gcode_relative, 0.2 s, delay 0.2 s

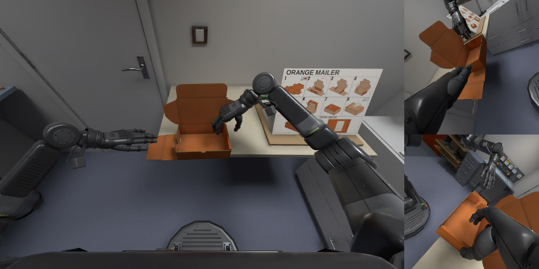R 471 -102 995, 0 3 -100, -17 99 2, 64, tips 15 7 125, 23 86 125, 7 87 125, -10 40 64, -22 40 58. L 375 274 960, 5 -9 -99, -52 85 -11, 30, tips 55 -104 74, 27 -144 97, 4 -154 102, -17 -142 101, -40 -123 85. Base. Camera 71 2 1445, 64 0 -77, 0 -100 0

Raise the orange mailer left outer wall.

T1 G91 G1 X-3.8 Y12.0 Z-5.1 A0.3 B0.0 C-8.1 S64.1
T2 G91 G1 X0.3 Y-0.3 Z-0.1 A0.0 B0.0 C0.0 S29.4
